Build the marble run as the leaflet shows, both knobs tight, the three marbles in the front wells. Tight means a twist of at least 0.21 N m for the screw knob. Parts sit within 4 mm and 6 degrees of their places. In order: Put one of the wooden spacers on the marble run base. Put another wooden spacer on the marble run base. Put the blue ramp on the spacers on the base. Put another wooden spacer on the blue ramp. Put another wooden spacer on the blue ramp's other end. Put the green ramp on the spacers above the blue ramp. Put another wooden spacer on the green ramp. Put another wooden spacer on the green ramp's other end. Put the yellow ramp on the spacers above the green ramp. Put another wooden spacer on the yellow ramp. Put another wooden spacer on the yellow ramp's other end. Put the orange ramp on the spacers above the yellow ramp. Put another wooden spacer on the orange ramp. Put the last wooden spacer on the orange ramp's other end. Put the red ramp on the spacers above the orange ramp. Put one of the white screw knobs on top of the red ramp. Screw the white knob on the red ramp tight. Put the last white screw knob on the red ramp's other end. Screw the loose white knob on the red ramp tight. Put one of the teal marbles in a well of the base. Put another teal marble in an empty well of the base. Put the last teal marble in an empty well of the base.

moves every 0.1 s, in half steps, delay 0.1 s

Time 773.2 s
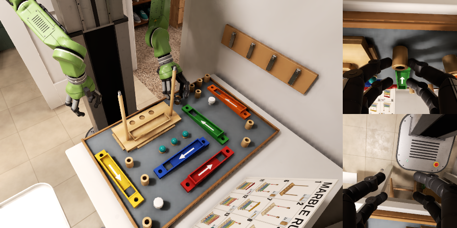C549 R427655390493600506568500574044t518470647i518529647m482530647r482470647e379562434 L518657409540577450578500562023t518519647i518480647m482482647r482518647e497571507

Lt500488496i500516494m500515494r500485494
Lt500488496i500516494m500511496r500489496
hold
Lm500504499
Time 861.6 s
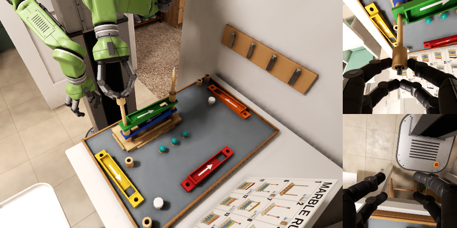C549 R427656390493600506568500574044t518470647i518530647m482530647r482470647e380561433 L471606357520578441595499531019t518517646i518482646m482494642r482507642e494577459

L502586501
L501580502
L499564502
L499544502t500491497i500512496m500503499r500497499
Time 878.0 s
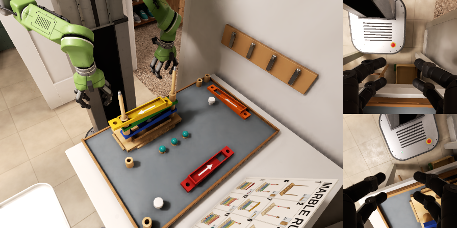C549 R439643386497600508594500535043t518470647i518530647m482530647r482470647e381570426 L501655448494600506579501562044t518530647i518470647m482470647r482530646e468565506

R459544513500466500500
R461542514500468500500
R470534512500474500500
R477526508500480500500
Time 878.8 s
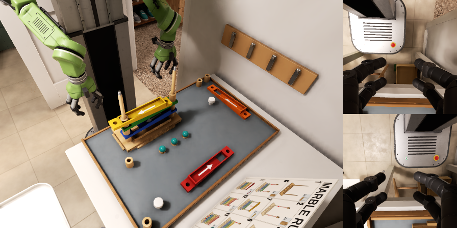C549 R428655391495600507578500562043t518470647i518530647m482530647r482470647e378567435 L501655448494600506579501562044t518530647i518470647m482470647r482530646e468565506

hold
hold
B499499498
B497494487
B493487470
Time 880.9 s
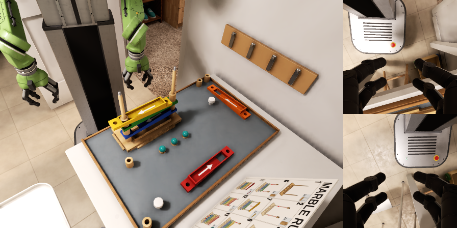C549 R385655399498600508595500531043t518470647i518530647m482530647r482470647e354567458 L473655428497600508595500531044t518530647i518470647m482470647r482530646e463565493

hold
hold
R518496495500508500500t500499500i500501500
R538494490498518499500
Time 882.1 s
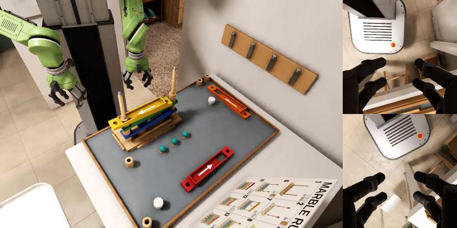C549 R416650392500600503598500482045t518469647i518530647m482530647r482470647e348576428 L473656428497600508595501531044t518530647i518470647m482470647r482530646e463565493

R589476477498538501500
R596474477498538501500
R598470476498536501500
R598466476498534499500
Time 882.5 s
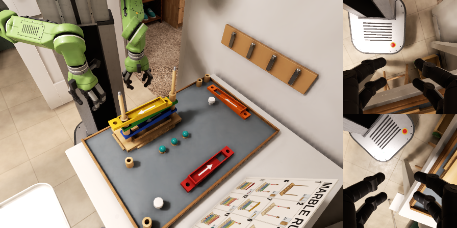C549 R436645387500600501590500456045t518469647i518530647m482530647r482470647e363581417 L473655428497600508595500531044t518530647i518470647m482470647r482530646e463565493

R598460476498532499500
R596458477500530500500
R596458475500528500500
R596458475500526500500
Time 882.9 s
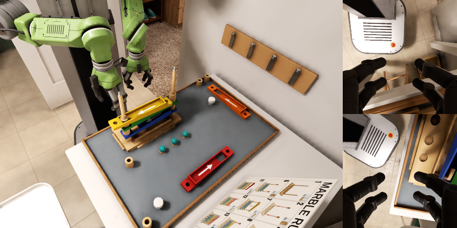C549 R458637382499600500577500436045t518469647i518530647m482530647r482470647e383580409 L473656428497600508595501531044t518530647i518470647m482470647r482530646e463565493

R596458475501526498500
R594466476498526499500e591478471 Le500498500
R590504484497518503500
R584540488495508503500
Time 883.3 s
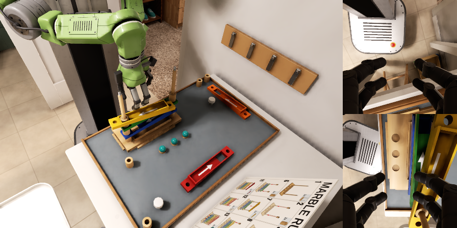C549 R479629377498600499563500422045t518469647i518530647m482529647r482470647e404575402 L473656427497600508595500531044t518530647i518470647m482470647r482530646e463565493

R577560484498504499500m500502500
R570560480502500494500
R551554481
R538536484502500494500r500501500
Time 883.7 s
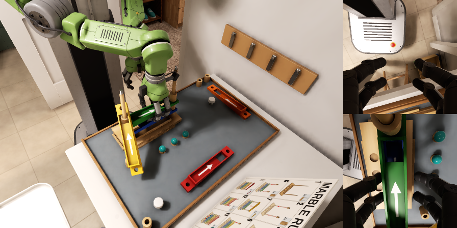C549 R495641374498600500561502421049t518465647i518530647m482530646r482466647e422570397 L473656427497600508595500530044t518530647i518470647m482470647r482530646e463565493

R524518488t500508499i500494499m500495500r500510499
Rt500519496i500481495m500482495r500522495
Rt500532491i500467487m500467488r500534488
Rt500539487i500464482m500463482r500542482
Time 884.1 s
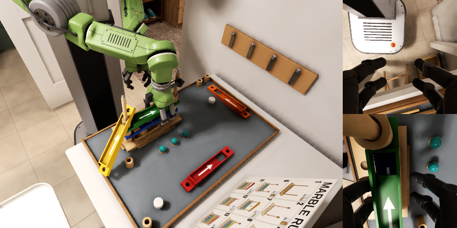C549 R498645373499600502560503420040t518463647i518519644m482520644r482469646e427567395 L473656428497600508595501531044t518530647i518470647m482470647r482530646e463565493

Rt500529491i500483492m500483492r500530489
R510492486t500516496i500504503m500505503r500513496
R513500483t500507499i500519510m500519510r500499502e496512505 L501510496e500510500
R513514485t500505500i500521509m500520509r500496503e494528507 L501524496e500524500
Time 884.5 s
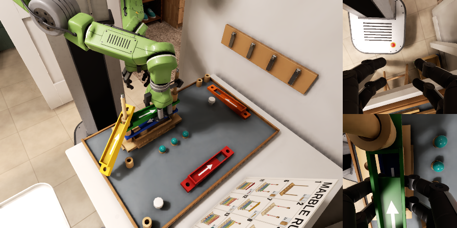C549 R497646374498600504559505419014t518471645i518501637m482502638r482483642e427567395 L473656428497600508595501531044t518530647i518470647m482470647r482530646e463565493

R508526488t501504500i500517506m500516506r500496502e492536506 L501528498e499530502
R505532491492496498500t501505500i500511503m500511503r500498501e494528507 L501522498e499522502
Rt501505500i500508501m500509501r500498500 L504510495e501510498
R502528492i500506501r500499500 Le501502498
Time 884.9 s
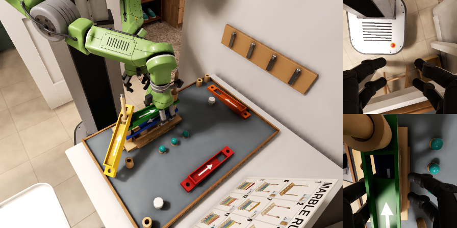C549 R498646373500600503562502421041t518464645i518521645m482521646r482472646e427572395 L472661428497600508595500531044t518530647i518470647m482470647r482530646e463570493

Rt501509501i500500499m500500499r500504499
Rt501515500i500492498m500491498r500512498
Rt500522498i500481494m500481494r500523494
Rt500528495i500476491m500476491r500530490
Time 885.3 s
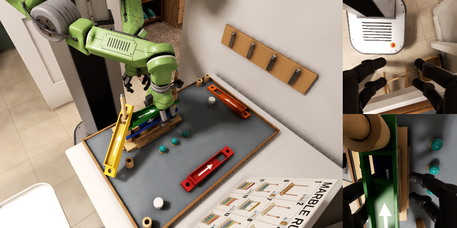C549 R499647373500600503562502422040t518464645i518520644m482520644r482472646e427572394 L473661428497600508595500531044t518530647i518470647m482470647r482530646e463570492

Rt500524496i500485494m500485494r500524492
Rt501516498i500501501m500501501r500512497
Rt501510500i500513506m500513506r500503500
Rt501507501i500516506m500516506r500499501
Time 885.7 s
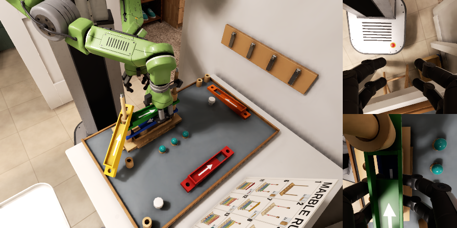C549 R498647374500600504562503421020t518469644i518505639m482505640r482480643e427572394 L472660428497600508595500531044t518530647i518470647m482470647r482530646e463570492

Rt500505501i500514504m500514504r500498501
Rt500505501i500511502m500511502r500498501
R503524490t500505501i500508502m500508502r500499501
R500518492t501509501i500502501m500502501r500504500
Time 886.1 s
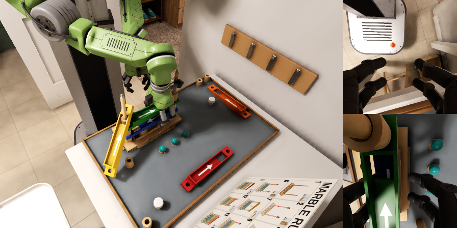C549 R499647373500600503562502422042t518464645i518521645m482522645r482471646e427572394 L473661428497600508595500531044t518530647i518470647m482470647r482530646e463570492

R500514494t501514499i500493498m500493498r500512497
R500510494t500521498i500483495m500484495r500521494
Rt500522497i500483494m500483494r500522493
R502510492t500518498i500492497m500492497r500515496
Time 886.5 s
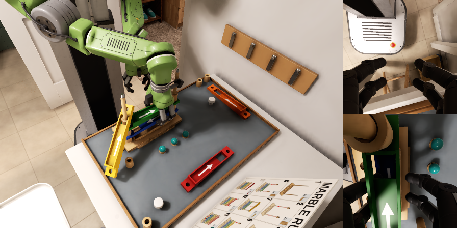C549 R498646373500600503562502421031t518466645i518513642m482514643r482476644e427572395 L473661428497600508595500531044t518530647i518470647m482470647r482530646e463570493

Rt500512499i500504502m500504502r500506499
Rt500508500i500512504m500511504r500500501
Rt500506500m500511504r500499501
R505508491t500503500i500501500m500501500r500501500
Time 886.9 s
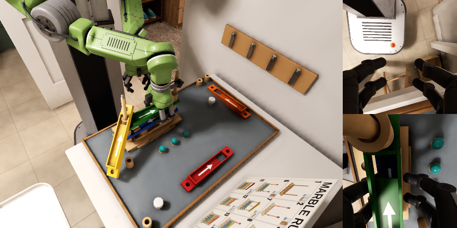C549 R498646373499600503561503421032t518467645i518515643m482515643r482476645e427572395 L473660428497600508595500531044t518530647i518470647m482470647r482530646e463570493

R502506492t500502500i500492497m500492497r500504499
R502502494t500501500i500492497m500492497r500503499
R502498494t500501500i500496498m500496498r500503499
Rt500501500i500501500m500501500r500502499
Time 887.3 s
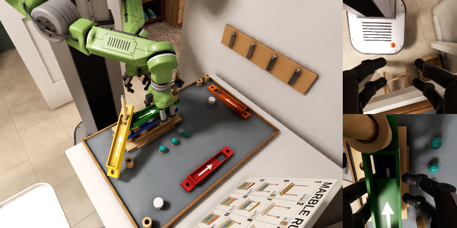C549 R499646373500600502561502421031t518464645i518511641m482511642r482473645e427572395 L473661428497600508595501531044t518530647i518470647m482470647r482530646e463570493

Rt500499500i500503500m500504500r500501499
Rt500492501i500519504m500519504r500490500
R499500498t501485501i500529505m500529505r500482501
Rt501478500i500533504m500532504r500474500
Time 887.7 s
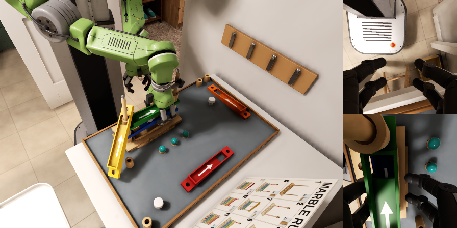C549 R499645372500600501561501421047t518457646i518520643m482521644r482467645e427572395 L473661427497600508595501531044t518530647i518470647m482470647r482530646e463570493

Rt501475499i500529502m500529502r500470499
Rt500477497i500525500m500524500r500473497
Rt500491500m500516500r500487500
Rt500503501m500509499r500500501 L498500501
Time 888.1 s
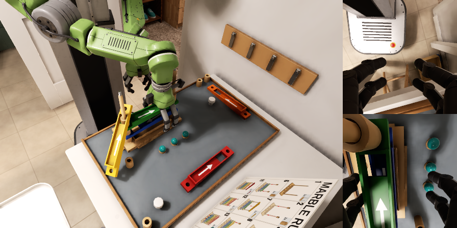C549 R499646372500600500561500421112t519428645i518556647m482556647r482434645e426572395 L473661427497600508595501531044t518530647i518470647m482470647r482530646e463570493

Rt500509502i500504500r500506502
Rt500508501
Rt500505500
hold
R496498501
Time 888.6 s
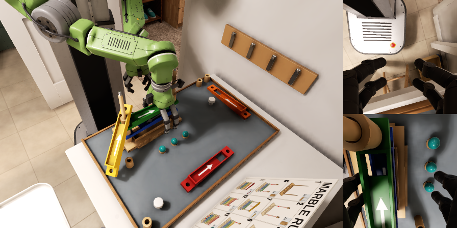C549 R499646372500600500561500421109t519437646i518562647m482562646r482437647e426573395 L473661427497600508595501531044t518530647i518470647m482470647r482530646e463570493

hold
hold
R494476498
R493452496
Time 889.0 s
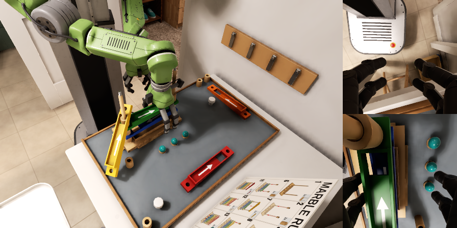C549 R499645372500600500561500421108t519438646i518562647m482562646r482438647e426573396 L473661427497600508595501531044t518530647i518470647m482470647r482530646e463570493

R492438492501498498500
R492434483501496496500t500502500i500497500m500497500r500503500
R501442461503488490500t500508500i500492500m500491500r500508500
R509456438503482482500t500511500i500488500m500487500r500512500
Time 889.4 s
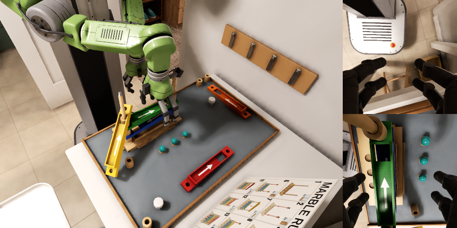C549 R498632369503600501563499423106t519439646i518561647m482560646r482439647e423572395 L473661428497600508595501531044t518530647i518470647m482470647r482530646e463570493

R513464425506478477500t500510500i500488500m500487500r500512500
R511468422509476476500t500507500i500488500m500487500r500512500
R504474426509476476500t500505500i500488500m500487500r500512500
R497484435511476476500t500505500i500488500m500488500r500512500
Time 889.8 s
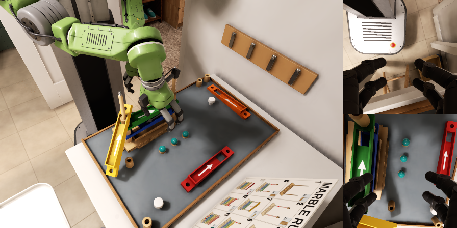C549 R501624353519598508575491434080t519451646i518546647m482544646r482454647e422570387 L473661427497600508595501531044t518530647i518470647m482470647r482530646e463570493

R490490441513478475500t500506500i500489500m500495500r500511500
R480494445513478475500t500508500i500495500m500495500r500505500
R460502451515478477500t500509500i500496500r500504500
R440508454514478479500t500503500i500494499m500494499r500506499
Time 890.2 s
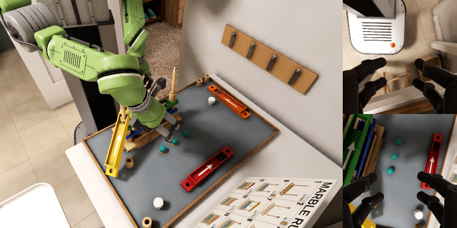C549 R499622341534592522583483446061t519459646i518536647m482536646r482464647e419569378 L473661427497600508595501531044t518530647i518470647m482470647r482530646e463570493

R420518459514478481500t500513498i500477495m500478495r500523495
R406522465513480483500t500504500i500500501m500500501r500500501
R396522477510484486500t500509499i500493499m500493499r500507499e445526489
R394520487509488490500t500497501i500512502m500511502r500489502e446526499
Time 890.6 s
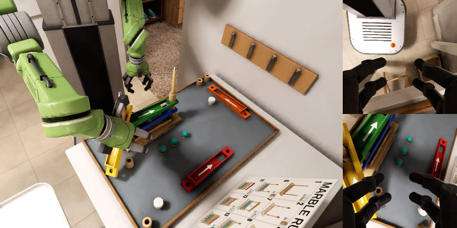C549 R481626333541583537587476457041t519468646i518525646m482525645r482475646e410571371 L473661427497600508595501531044t518530647i518470647m482470647r482530646e463570493

R396520494508488492500e452520501
R407520497508490494500i500508501r500492501e458514501
R442530507505494497500
R477534514502496501500
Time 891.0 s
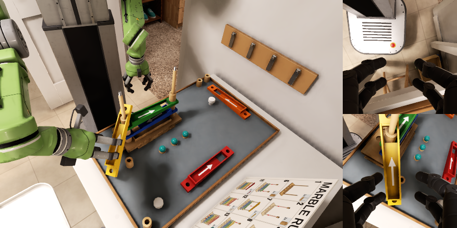C549 R460631331543578544588472462051t519466646i518533647m482533646r482467647e399576372 L473661427497600508595501531044t518530647i518470647m482470647r482530646e463570493

R496522513502498501500
hold
hold
hold
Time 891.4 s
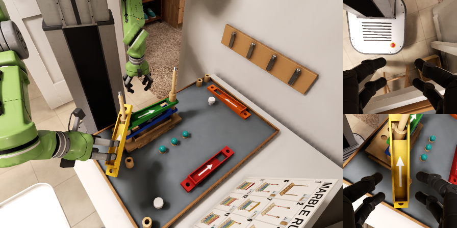C549 R459635333543578546589473463052t519466646i518534647m482534646r482466647e397578373 L473661427497600508595501531044t518530647i518470647m482470647r482530646e463570493

R508512508499498502500
R516524517501498504500
R519528520501498504500
R517528519501498504500
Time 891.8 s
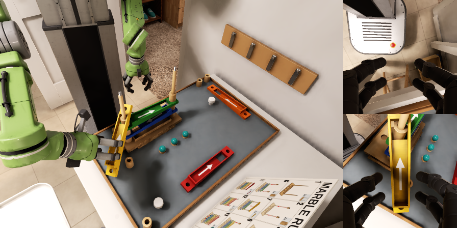C549 R462638335541579547590475464052t519466646i518534647m482534646r482466647e399578373 L473661427497600508595500531044t518530647i518470647m482470647r482530646e463570493

R514526516
R511520513
R504512509
R501504504
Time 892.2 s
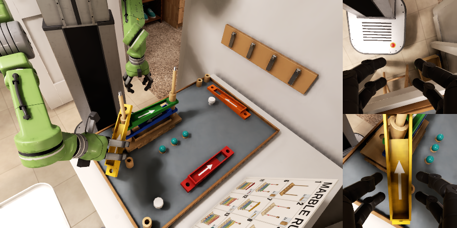C549 R465644338539579547591477465052t519466646i518534647m482534646r482466647e401578373 L473661427497600508595501531044t518530647i518470647m482470647r482530646e463570493

hold
Rt500502500i500497500m500498500r500503500
Rt500508500i500492500m500492500r500508500
Rt500512500i500488500m500488500r500512500
Rt500502500i500498500m500499500r500502500
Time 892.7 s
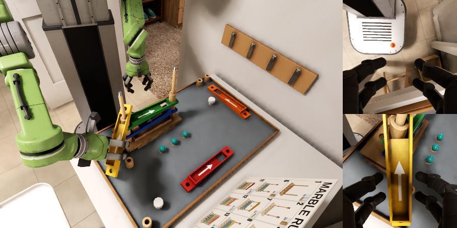C549 R465644339539579547590476465047t519468646i518531647m482531646r482469647e401578373 L473661427497600508595501531044t518530647i518470647m482470647r482530646e463570493

Rt500509498i500485496m500486497r500515496
Rt500521492i500469487m500469487r500531487
Rt500533484i500455474m500455475r500545474
Ri500455474m500456475r500545474
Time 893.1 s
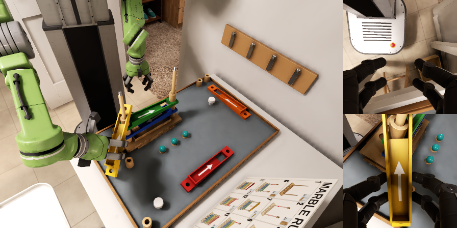C549 R465644339539579547590476465032t519476646i518523646m482524646r482476646e401578373 L473661427497600508595501531044t518530647i518470647m482470647r482530646e463570493

Rt500530486i500458476m500458477r500543476
Rt500528487i500459478m500459478r500541478
Rt500527488m500460480r500540479
Ri500460479m500461480
hold
Rt500526489i500461480r500539480
R498494501495500503500
R498488499492500506500
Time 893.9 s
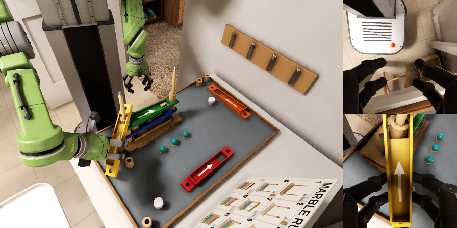C549 R465644339539579547590476465030t519477645i518523646m482523645r482477646e401578373 L473661427497600508595501531044t518530647i518470647m482470647r482530646e463570493

R498484499492500508500m500462481
R498482499489500509500
R496478499486500513500
R496474499484500512500
